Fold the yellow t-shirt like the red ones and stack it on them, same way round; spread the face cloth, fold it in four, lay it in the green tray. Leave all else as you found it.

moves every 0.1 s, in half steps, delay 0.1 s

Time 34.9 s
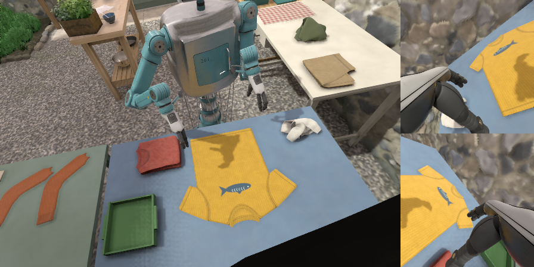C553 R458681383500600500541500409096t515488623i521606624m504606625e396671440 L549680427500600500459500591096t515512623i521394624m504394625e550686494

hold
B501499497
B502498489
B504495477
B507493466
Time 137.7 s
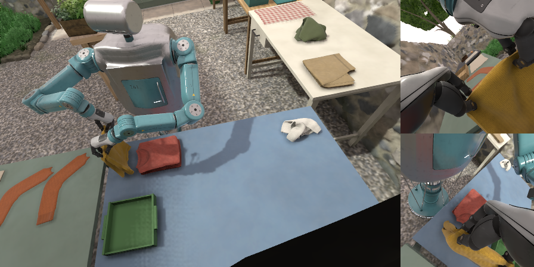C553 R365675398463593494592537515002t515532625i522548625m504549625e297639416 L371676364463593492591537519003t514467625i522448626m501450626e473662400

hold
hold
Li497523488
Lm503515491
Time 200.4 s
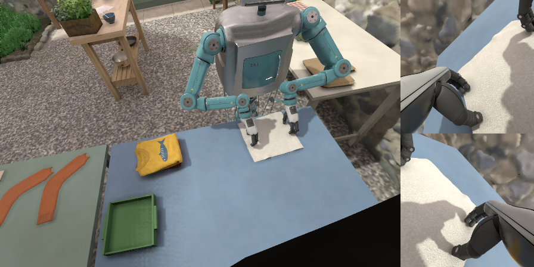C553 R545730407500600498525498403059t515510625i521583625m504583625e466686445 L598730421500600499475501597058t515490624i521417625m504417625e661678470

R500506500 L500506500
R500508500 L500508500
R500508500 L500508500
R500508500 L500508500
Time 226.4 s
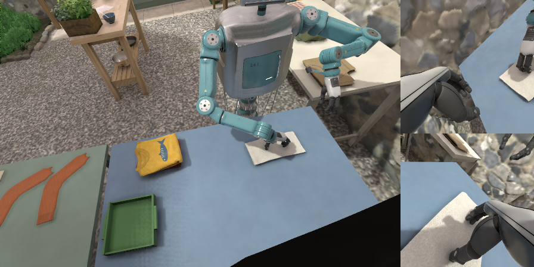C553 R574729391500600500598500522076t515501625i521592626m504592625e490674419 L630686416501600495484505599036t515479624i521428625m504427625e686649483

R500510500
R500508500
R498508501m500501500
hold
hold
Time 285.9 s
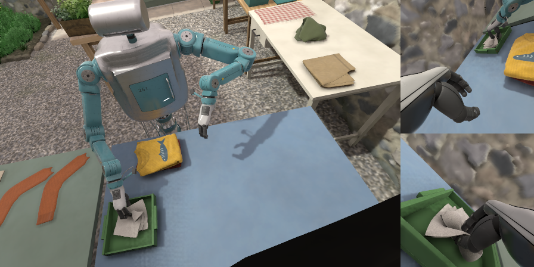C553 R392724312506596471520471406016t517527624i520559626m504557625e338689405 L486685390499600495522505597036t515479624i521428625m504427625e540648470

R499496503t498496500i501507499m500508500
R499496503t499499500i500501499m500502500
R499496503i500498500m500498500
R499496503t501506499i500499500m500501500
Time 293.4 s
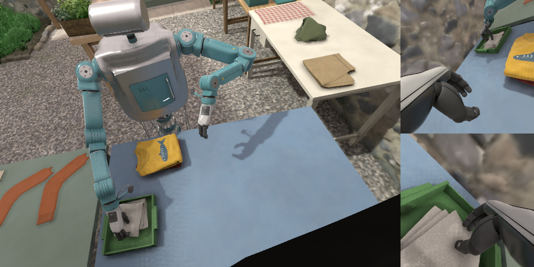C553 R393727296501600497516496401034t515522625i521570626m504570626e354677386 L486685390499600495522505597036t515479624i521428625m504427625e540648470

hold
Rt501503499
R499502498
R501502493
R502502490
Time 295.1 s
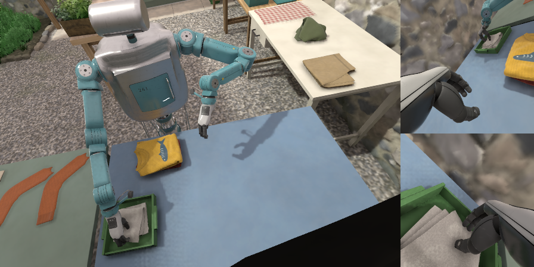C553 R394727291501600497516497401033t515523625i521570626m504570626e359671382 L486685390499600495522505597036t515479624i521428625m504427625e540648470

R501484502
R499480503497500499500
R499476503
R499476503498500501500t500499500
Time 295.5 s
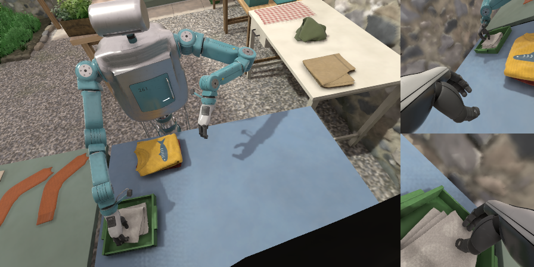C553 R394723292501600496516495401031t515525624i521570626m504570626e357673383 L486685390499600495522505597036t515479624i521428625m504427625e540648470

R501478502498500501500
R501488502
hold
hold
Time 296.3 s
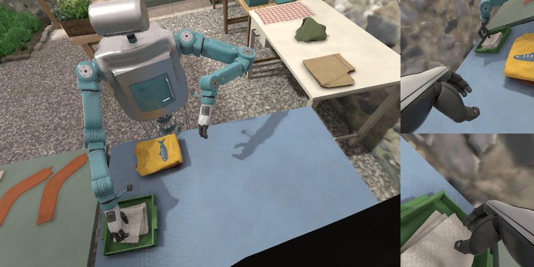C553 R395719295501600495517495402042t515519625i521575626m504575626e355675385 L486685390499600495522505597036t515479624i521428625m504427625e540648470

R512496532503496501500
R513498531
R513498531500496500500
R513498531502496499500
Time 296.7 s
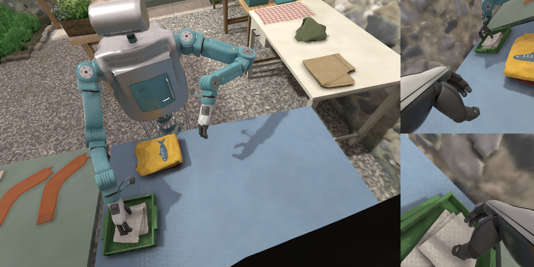C553 R398718302501600496520496402058t515511624i521583626m504583626e353678388 L486685390499600495522505597036t515479624i521428625m504427625e540648470

R511500530
R511502526503496501500
R511506526
R510504524
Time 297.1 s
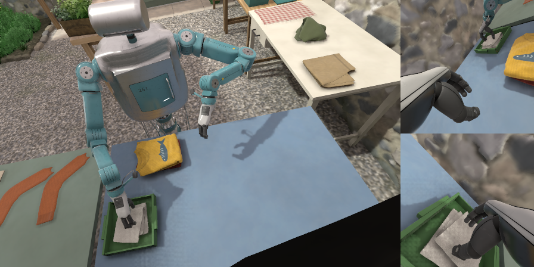C553 R400718309501600497522497403058t515511624i521583626m504583626e351681391 L486685390499600495522505597036t515479624i521428625m504427625e540648470

R510504524502496499500
R507506523
R505514515
R501524506
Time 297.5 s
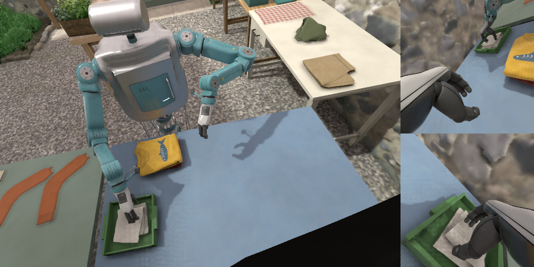C553 R402720314501600498524497403058t515511624i521583626m504583626e350683394 L486685390499600495522505597036t515479624i521428625m504427625e540648470

R501528502
R500526500
R500514500
hold
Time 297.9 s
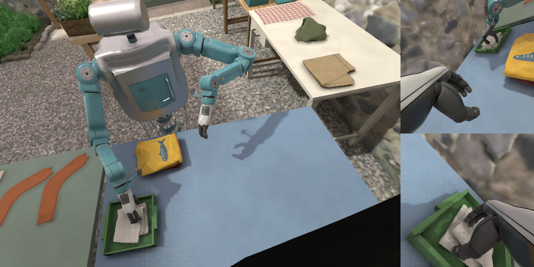C553 R402725314501600498524498403058t515511624i521583626m504583626e350685395 L486685390499600495522505597036t515479624i521428625m504427625e540648470

hold
hold
hold
R497500499
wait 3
R501502502501500502500t500507500i500495500m500494500
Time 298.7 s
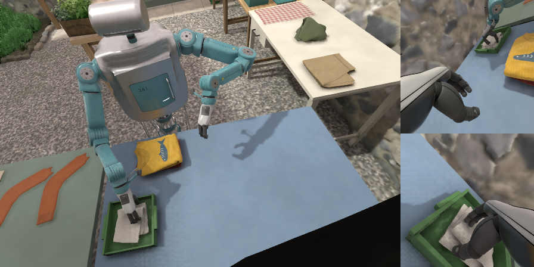C553 R402725314501600498524498403058t515511624i521583626m504583626e350685395 L486685390499600495522505597036t515479624i521428625m504427625e540648470

R501504502t500513500i500489500m500488500
R501504502t500513500i500488500m500487500
R499504503t500511500i500488500m500487499
R500502504502498499500t500510500i500487500m500487499
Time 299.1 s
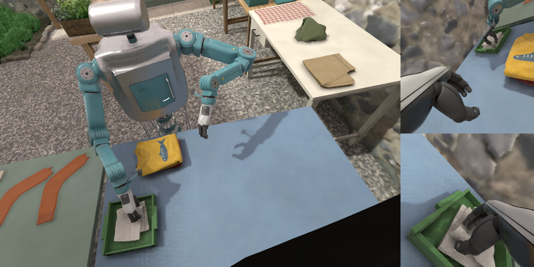C553 R402726314500600498524498403032t515524624i521571626m504570626e350685395 L486685390499600495522505597036t515479624i521428625m504427625e540648470

R498502505t500509500i500487500m500488500
R498502505t500509500i500493500m500495500
R498502505t500503500i500495499m500496500
R498500505500498500500t500502500m500499500
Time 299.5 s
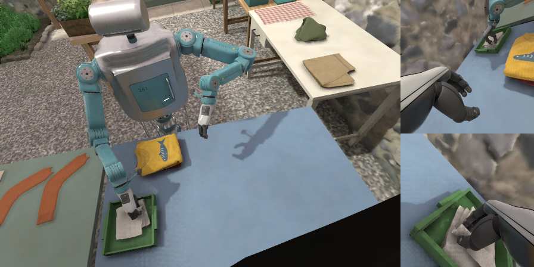C553 R402726315501600499525499403013t515533625i521561626m504560626e350685396 L486685390499600495522505597036t515479624i521428625m504427625e540648470

R498500505t500504499i500494499m500496499
R500500504t501509497i499492498m500495498
R501500506t501511496i499491497m500494498
R499502507501498502500t501508497i499493498m500496499
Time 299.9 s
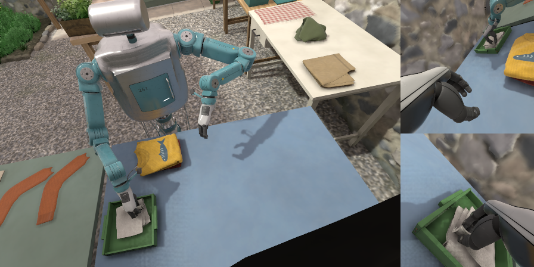C553 R402726316501600499526499403007t515535624i521557625m504557625e349686396 L486685390499600495522505597036t515479624i521428625m504427625e540648470

R498502505t501506498i500495498
R498500505i500496499m500498499
R498500505t501505499
R498500505500498500500t500504499i500497499
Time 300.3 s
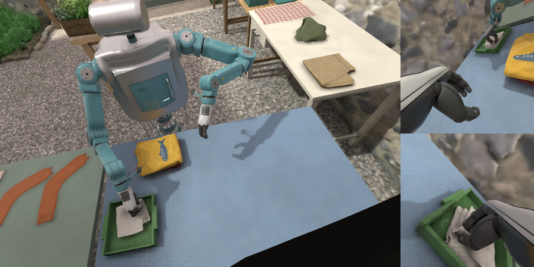C553 R401726318500600499527499404007t515535624i521556625m504557625e348686397 L486685390499600495522505597036t515479624i521428625m504427625e540648470

R498502505
R498502505t500503499m500499500
R500500504i500498500
R500500504
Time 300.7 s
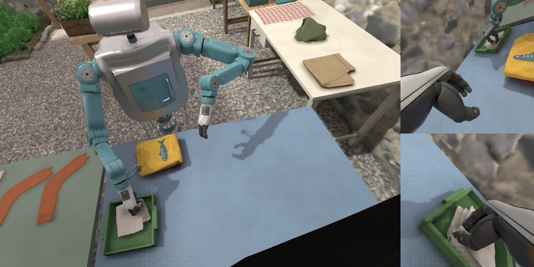C553 R401726319500600499528499404008t515534624i521556625m504557625e347686398 L486685390499600495522505597036t515479624i521428625m504427625e540648470

Rt500503500
Rt500502500
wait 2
Rt500505498i500496498m500497499
Rt501509498i499493498m500496499
Rt501512496i499492497m500495498
hold
Rt501512496i500492497
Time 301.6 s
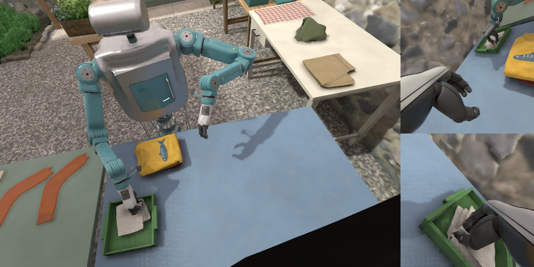C553 R401726319500600499528499404005t515535624i522555625m504556625e347686398 L486685390499600495522505597036t515479624i521428625m504427625e540648470

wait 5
R501500493
R503500487
R504500485499502498500
R502502486
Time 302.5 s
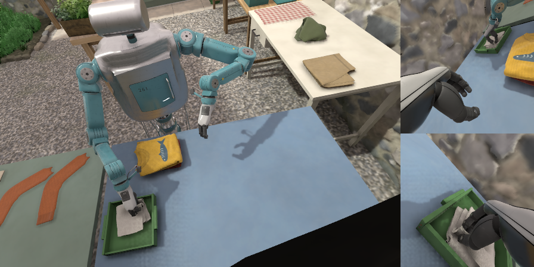C553 R402726318500600499528499404005t515535624i522555625m504555625e348686397 L486685390499600495522505597036t515479624i521428625m504427625e540648470

R502502486
R504500485
R504500485498502501500
R502502486
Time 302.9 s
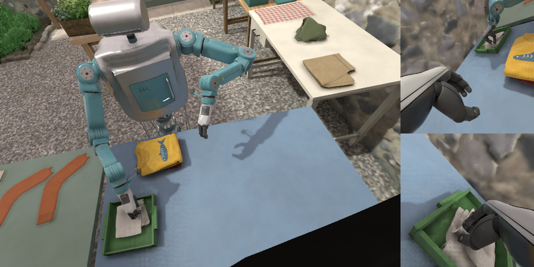C553 R402726314501600498527498404005t515535624i522555625m504555625e349685396 L486685390499600495522505597036t515479624i521428625m504427625e540648470

R502502486500502500500
R502500486
R504500485
R502502486500502500500
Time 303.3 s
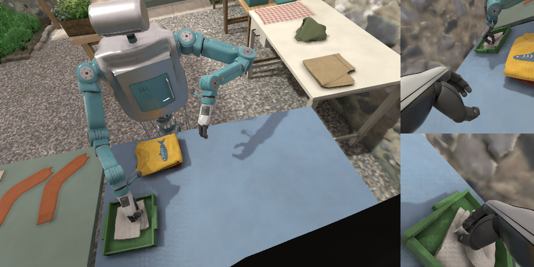C553 R403726311500600498525498403005t515535624i522555625m504555625e352683393 L486685390499600495522505597036t515479624i521428625m504427625e540648470

hold
R501500497
hold
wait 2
R500496500497498499500
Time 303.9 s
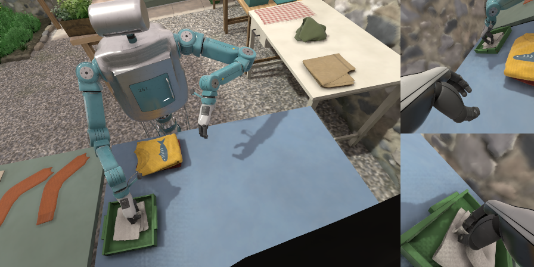C553 R403726310500600498524498403005t515535624i522555625m504555625e353683393 L486685390499600495522505597036t515479624i521428625m504427625e540648470

R500490500495498498500
R498488501
R498488501496500500500
R500486500495498498500
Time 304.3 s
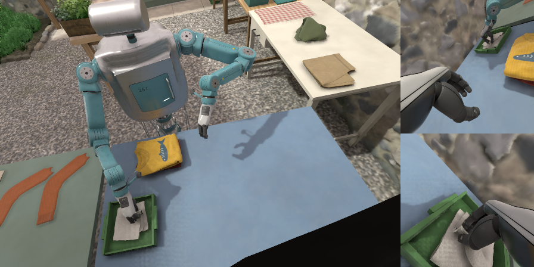C553 R403724310501600495525495403005t515535624i522555625m504555625e351683393 L486685390499600495522505597036t515479624i521428625m504427625e540648470

R500486500495498498500
R499488503495498498500
R498490505495498498500
R499488507495496498500
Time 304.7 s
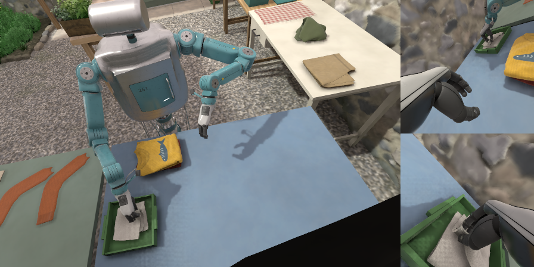C553 R403721310502600491527491404005t515536624i522555625m504555625e350684394 L486685390499600495522505597036t515479624i521428625m504427625e540648470

R501488506492496497500
R501490506492496497500
R501490506495496498500e482500505
R499488507495496498500t501511497
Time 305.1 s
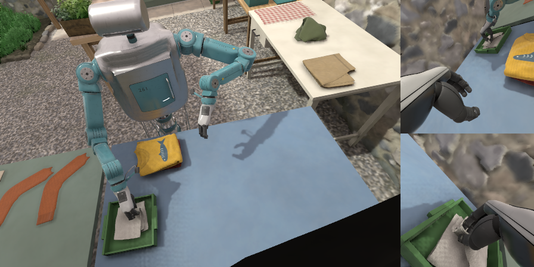C553 R403718312504599486530485406005t515536624i522555625m504555625e346685396 L486685390499600495522505597036t515479624i521428625m504427625e540648470

R499488507494496496500
R500494509495496498500
R500498509495496498500
R501498511495496498500
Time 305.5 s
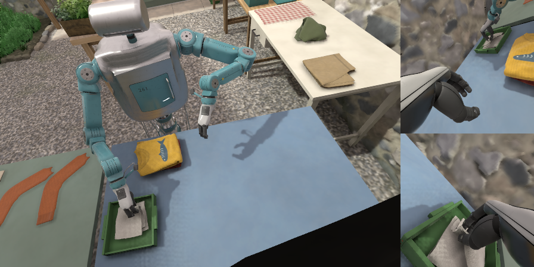C553 R403717313506598482532481407004t516536624i522555625m504555625e344685397 L486685390499600495522505597036t515479624i521428625m504427625e540648470

R499500512495496498500
R499498512494496496500
R499500512494496496500
R499500507
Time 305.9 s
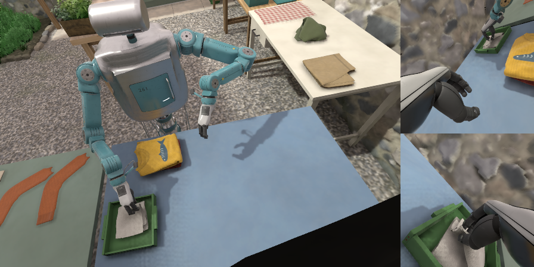C553 R403716315509597478534476409004t516536624i522555626m504555625e341687400 L486685390499600495522505597036t515479624i521428625m504427625e540648470

R499500503498498501500
hold
hold
R501506502503502501500
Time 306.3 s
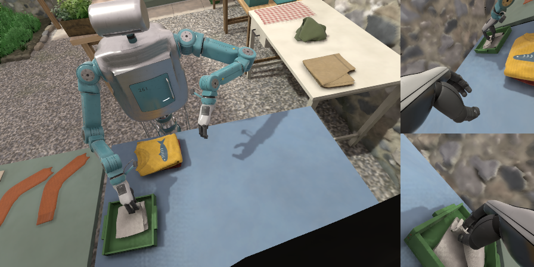C553 R403716316509597477535475410004t516536624i522555626m504555625e340687401 L486685390499600495522505597036t515479624i521428625m504427625e540648470

R501510502505502502500
R502512504505502502500
R502512504506502504500
R502514504506502504500
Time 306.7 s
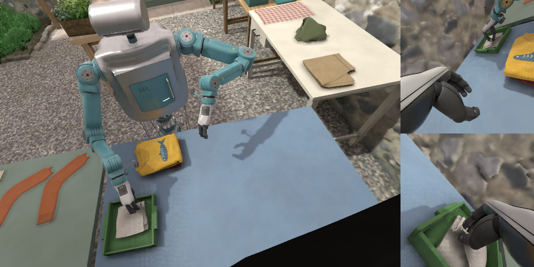C553 R403719317507598480534479408004t516536624i522555626m504555625e341687401 L486685390499600495522505597036t515479624i521428625m504427625e540648470

R502512504505502502500
R501512502505502502500
R500512500508502503500
R500512500508500503500
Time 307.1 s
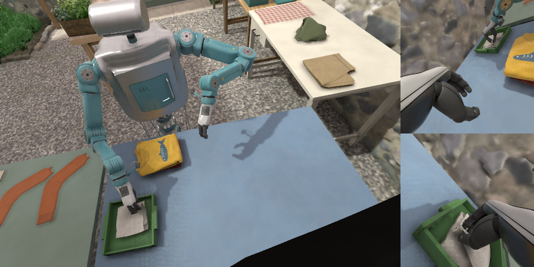C553 R403721317505599485533484407005t516536624i522555625m504555625e343687401 L486685390499600495522505597036t515479624i521428625m504427625e540648470

R500512500508500503500
R500512500508502503500
R502510499506502504500
hold
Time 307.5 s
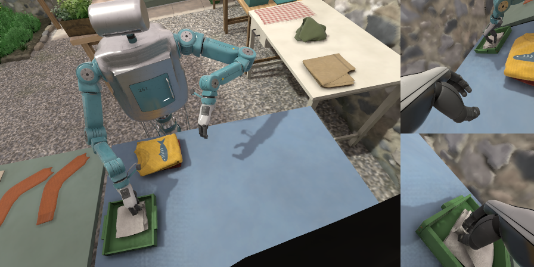C553 R403724318503600491533491406005t516536624i522555625m504555625e345686399 L486685390499600495522505597036t515479624i521428625m504427625e540648470

R500502500
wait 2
R500500500502500499500
R501500497t500505498i499498499m500501500
Rt500495500i499508500m500510501
